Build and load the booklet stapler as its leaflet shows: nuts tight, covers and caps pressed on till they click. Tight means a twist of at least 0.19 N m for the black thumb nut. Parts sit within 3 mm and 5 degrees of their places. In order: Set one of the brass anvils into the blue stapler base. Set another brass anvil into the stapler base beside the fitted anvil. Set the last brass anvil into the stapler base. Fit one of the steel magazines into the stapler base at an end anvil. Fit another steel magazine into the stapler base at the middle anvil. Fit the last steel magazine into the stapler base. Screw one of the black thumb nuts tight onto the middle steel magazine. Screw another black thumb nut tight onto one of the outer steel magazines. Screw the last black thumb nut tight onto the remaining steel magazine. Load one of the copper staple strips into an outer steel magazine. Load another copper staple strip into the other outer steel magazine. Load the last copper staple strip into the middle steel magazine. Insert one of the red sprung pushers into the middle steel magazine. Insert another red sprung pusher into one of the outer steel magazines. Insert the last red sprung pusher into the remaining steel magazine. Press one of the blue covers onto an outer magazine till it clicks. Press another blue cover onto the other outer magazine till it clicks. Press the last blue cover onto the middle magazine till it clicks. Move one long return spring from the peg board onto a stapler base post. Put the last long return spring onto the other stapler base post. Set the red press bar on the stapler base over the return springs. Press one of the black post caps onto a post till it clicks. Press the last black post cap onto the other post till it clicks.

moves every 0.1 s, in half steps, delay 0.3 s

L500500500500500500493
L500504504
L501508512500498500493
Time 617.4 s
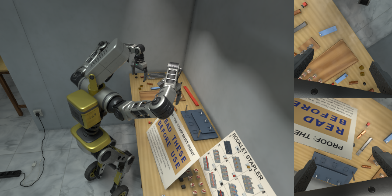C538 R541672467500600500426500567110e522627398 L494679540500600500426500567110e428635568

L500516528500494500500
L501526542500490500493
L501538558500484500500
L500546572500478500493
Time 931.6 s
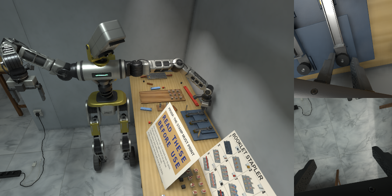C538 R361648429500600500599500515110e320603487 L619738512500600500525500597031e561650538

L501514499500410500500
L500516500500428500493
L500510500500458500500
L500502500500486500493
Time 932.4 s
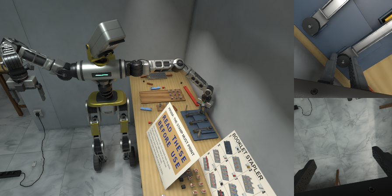C538 R361648429500600500599500515110e320603487 L619740512500600500426500567024e561649536

L500502500500582500500
L500502500500596500500
L500502500500602500500e497508506
L499502501500602500500
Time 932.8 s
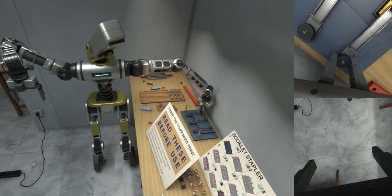C538 R361648429500600500599500515110e320603487 L619740512500600500443500582023e561649536

L499502501500590500500
L499502501500574500510
L499502501500544500508
L500502500500516500500
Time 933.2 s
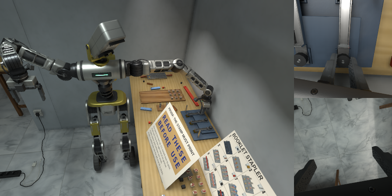C538 R361648429500600500599500515110e320603487 L619740512500600500513500599023e561650537

L501500499
L501498499500494500500
L500492500500468500500
L500486500500440500500
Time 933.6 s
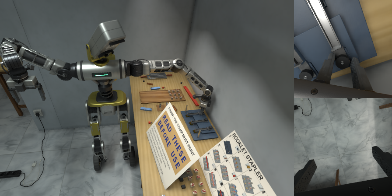C538 R361648429500600500599500515110e320603487 L619740513500600500547500588031e561650537

L500486500500418500500
L500490500500404500500
L500498500500400500500
L500506500500402500500e501504496
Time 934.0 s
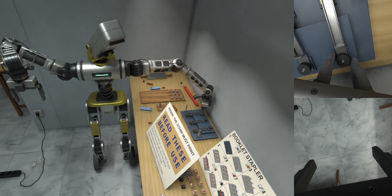C538 R361648429500600500599500515110e320603487 L619738512500600500525500597031e561650538

L500514500500412500500
L500516500500426500493
L500510500500456500500
L500504500500486500493
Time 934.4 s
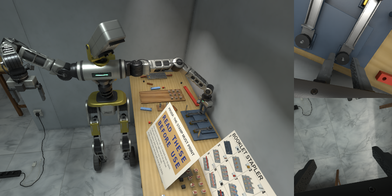C538 R361648429500600500599500515110e320603487 L619738512500600501453500588031e561649538

hold
L500504500500506500500
L500504500500532500500
L500504500500562500500
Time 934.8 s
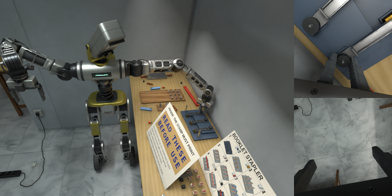C538 R360648429500600500599500515110e320603487 L619740512500600500425500566025e561649536

L500504500500584500500
L500504500500598500500
L499504501500604500500
L499504501500602500500
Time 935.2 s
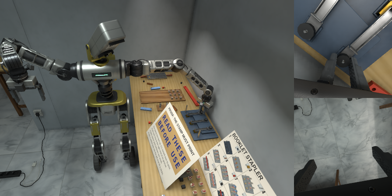C538 R361648429500600500599500515110e320603487 L619740512500600500442500582025e561649536

L499504501500592500500
L499504501500576500500e499508504
L499504501500546500500
hold
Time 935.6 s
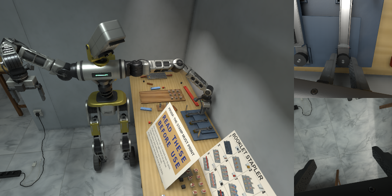C538 R361648429500600500599500515110e320603487 L619740512501600500513500599025e561650537

hold
L499504501501502501510
L499504501501502501506
L500500500500496500500
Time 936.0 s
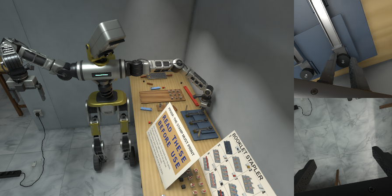C538 R361648429500600500599500515110e320603487 L619740512501600500546500589025e561650538

L501490499499470499500
L500484500500440500500
L499486501500418500500
L500492500500406500500
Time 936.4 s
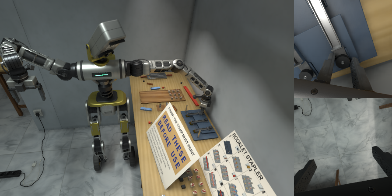C538 R361648429500600500599500515110e320603487 L619740512500600500545500589031e561650537

L500498500500400500500
L501506499500402500500
L500514500500412500500e504506490
L500516500499426499493
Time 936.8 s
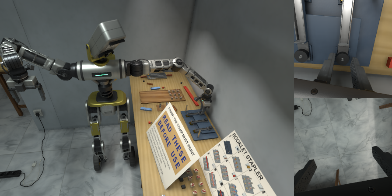C538 R361648429500600500599500515110e320603487 L619737513500600500489500599031e560649538

L501510499499458499500
L500504500500486500500
L500502500500498500493
hold
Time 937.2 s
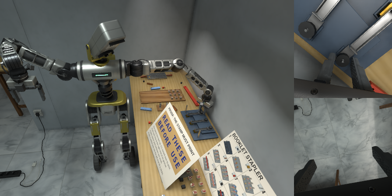C538 R361648429500600500599500515110e320603487 L619740512500600500430500571029e561649537

hold
L500502500500506500500
L500502500500532500500
L500502500500562500500
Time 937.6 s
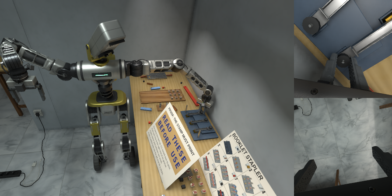C538 R361648429500600500599500515110e320603487 L619740512501600500425500566024e561649536

L500502500500584500500
L499502501500598500500
L499502501501604501500
L499502501501600501500
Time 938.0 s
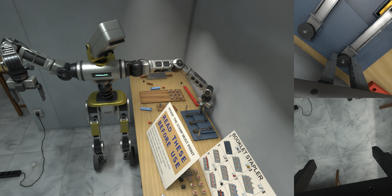C538 R361648429500600500599500515110e320603487 L619740512501600500443500582024e561649537

L499502501500590500500
L499502501500574500510
L499502501501542501508
L500502500500514500500
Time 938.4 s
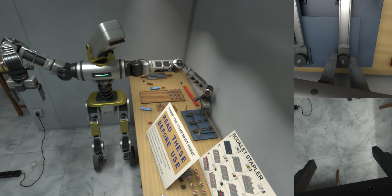C538 R361648429500600500599500515110e320603487 L619740512500600500514500599023e561650537

hold
L501498499500494500500
L501490499500468500500e499506507
L500484500500440500500
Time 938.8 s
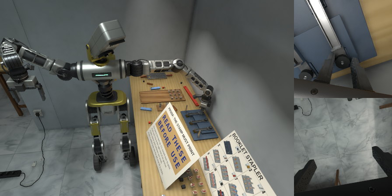C538 R361648429500600500599500515110e320603487 L619740513500600500547500588031e561650537

L499486501500418500500
L499492501500404500500
L500500500500400500500
L501506499500402500500
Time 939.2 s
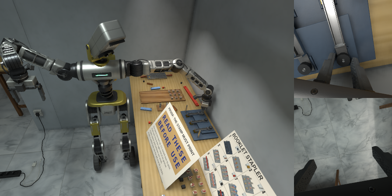C538 R361648429500600500599500515110e320603487 L619738512500600500525500597031e560650538

L501512499500412500500
L500516500500426500493
L500512500500456500500
L500504500500486500493
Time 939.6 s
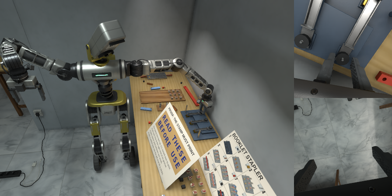C538 R361648429500600500599500515110e320603487 L619738512500600500454500589031e561649538

hold
L500504500500506500500
L500504500500532500500
L500504500500562500500
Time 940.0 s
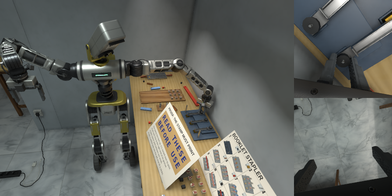C538 R360648429500600500599500515110e320603487 L619740512500600500425500567025e561649536

L500504500500584500500
L500504500500598500500e496506504
L499504501500604500500
L499504501500602500500
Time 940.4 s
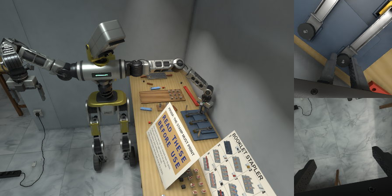C538 R361648429500600500599500515110e320603487 L619740512500600500442500582025e561649536

L499504501500592500500
L499504501500576500510
L499504501500546500506
hold
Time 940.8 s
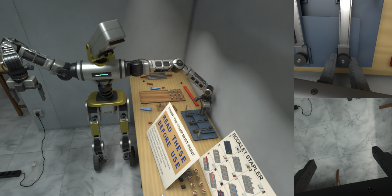C538 R361648429500600500599500515110e320603487 L619740512500600500513500599025e561650537

hold
L500498500500496500500
L500492500500470500500
L500486500500440500500
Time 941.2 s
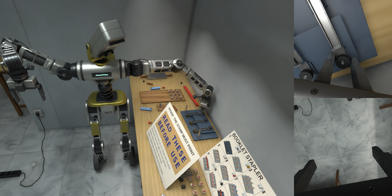C538 R361648429500600500599500515110e320603487 L619740512500600500547500588031e561650537

L500486500500418500500e495498512
L500490500500406500500e499502507
L501498499500400500500
L500506500500400500500
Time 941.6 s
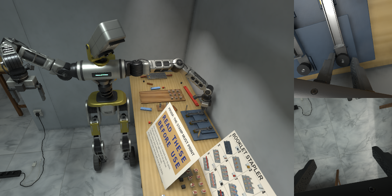C538 R361648429500600500599500515110e320603487 L619739512500600500525500597031e561650538

L500514500500410500500
L500516500500428500493
L500510500500458500500
hold
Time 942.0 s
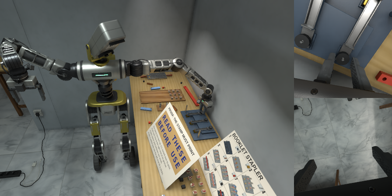C538 R361648429500600500599500515110e320603487 L619738512500600500453500588031e561649538

L500502500500498500493
hold
hold
L500502500500506500500
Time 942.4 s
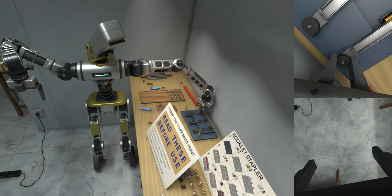C538 R361648429500600500599500515110e320603487 L619740512500600500426500567024e561649536

L500502500500532500500
L500502500500562500500
L500502500500584500500
L500502500500596500500
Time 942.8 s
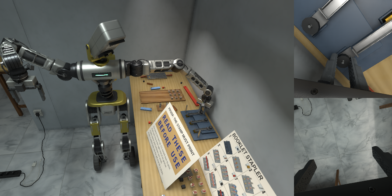C538 R361648429500600500599500515110e320603487 L619740512500600500426500568023e561649536

L500502500500602500500
L499502501500600500500e495506509
L499502501500590500500
L500502500500574500500
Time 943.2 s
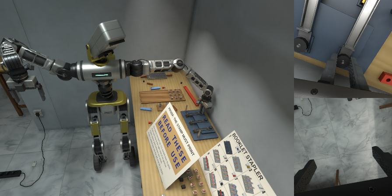C538 R361648429500600500599500515110e320603487 L619740512500600500475500597023e561649536

L500502500500544500500
L500502500500516500500
hold
hold
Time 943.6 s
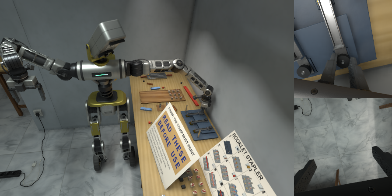C538 R361648429500600500599500515110e320603487 L619740512500600500541500591023e561650537

L499502501500500500510
L499502501500500500508
hold
hold
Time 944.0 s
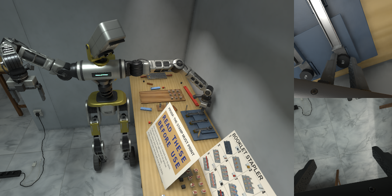C538 R361648429500600500599500515110e320603487 L619740512500600500547500588023e561650537

L501494499500484500500
L501486499500454500500
L500486500500426500500
L499488501500410500500
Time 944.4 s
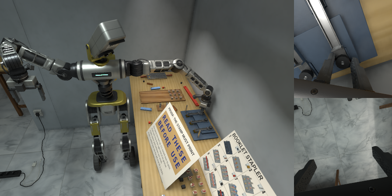C538 R361648429500600500599500515110e320603487 L619740512500600500546500589031e561650537

L500494500500402500500
L500502500500400500500e501502499
L501510499500406500500
L500516500500418500500
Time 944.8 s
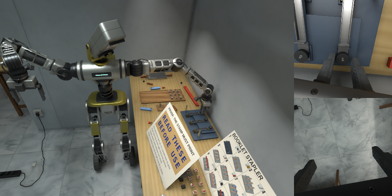C538 R361648429500600500599500515110e320603487 L619737512500600500489500599031e561649538

L500514500500442500493
L500506500500472500500
L500502500500494500493
hold
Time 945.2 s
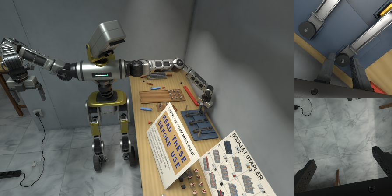C538 R361648429500600500599500515110e320603487 L619740512500600500430500572031e561649537

L500502500500518500493
L500502500500546500504
L500502500500572500500
L500502500500592500500
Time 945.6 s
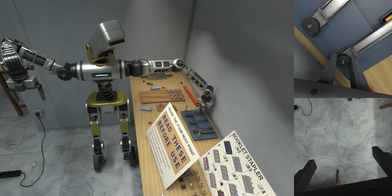C538 R361648429500600500599500515110e320603487 L619740512500600500427500568025e561649536

L500502500500600500500
L499502501500602500500e495506509
L499502501500598500500
L499502501500586500500
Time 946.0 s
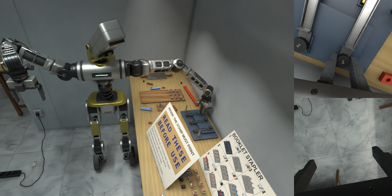C538 R361648429500600500599500515110e320603487 L619740512500600500475500597025e561649536

L499502501500560500510
L499502501500526500506
L500500500500506500500
hold
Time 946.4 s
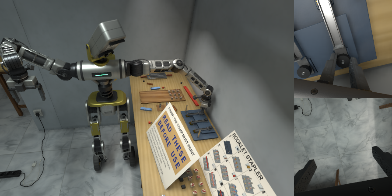C538 R361648429500600500599500515110e320603487 L619740512501600500541500591025e561650537

L501496499500482500500
L500488500500454500500
L500484500500428500500
L500488500500410500500
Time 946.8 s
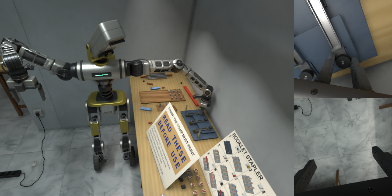C538 R361648429500600500599500515110e320603487 L619740512500600500546500589031e561650537

L500496500500402500500
L500502500500400500500e501504499
L500510500500406500500
L500516500500416500500
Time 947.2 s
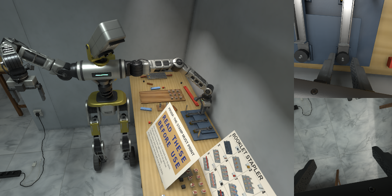C538 R361648429500600500599500515110e320603487 L619737512500600500489500599031e561649538

L500514500500440500493
hold
L500500500500494500500
hold
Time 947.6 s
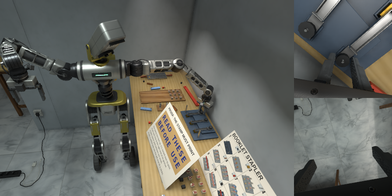C538 R361648429500600500599500515110e320603487 L619740512500600501430500571031e561649537

hold
hold
L500500500500502500493
hold
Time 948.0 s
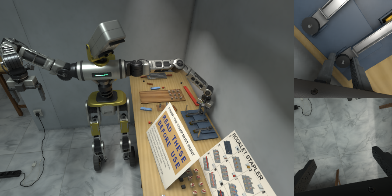C538 R361648429500600500599500515110e320603487 L619740512500600500425500567025e561649536

L500500500500520500500
L500500500500552500500
L500500500500582500500
L500500500500602500500
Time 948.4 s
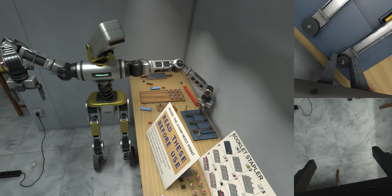C538 R361648429500600500599500515110e320603487 L619740512500600500427500568025e561649536

L500500500500604500500
L500500500500594500500
L500500500500568500500
L499500501500534500500
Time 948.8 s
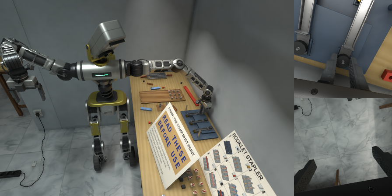C538 R361648429500600500599500515110e320603487 L619740512500600500482500598023e561650536

hold
hold
L500500500501532501500
L500500500501556501500e500510500
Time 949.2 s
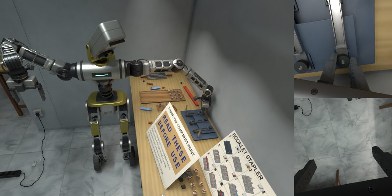C538 R361648429500600500599500515110e320603487 L619740512501600500521500598024e561650537

L500500500500540500500
L500500500499516499504
hold
hold
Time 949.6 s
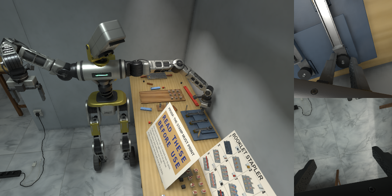C538 R361648429500600500599500515110e320603487 L619740512500600500544500590025e561651537

hold
hold
L500502500500500500510
L500502500500500500505
L500500500
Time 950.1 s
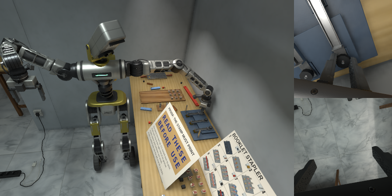C538 R361648429500600500599500515110e320603487 L619740512500600500547500588025e561651538

hold
hold
hold
hold
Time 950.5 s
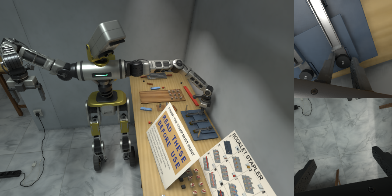C538 R361648429500600500599500515110e320603487 L619740512500600500547500588030e561651538

hold
L500492500
L500480500
L496468499
L492460500
L480460501
L467466500
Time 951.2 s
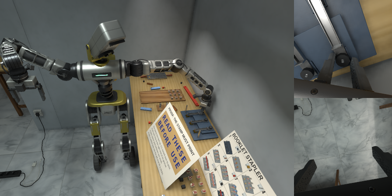C538 R361648429500600500599500515110e320603487 L619738512500600500547500588030e560651539

L456476501
L452486502
L460494502
L475498501
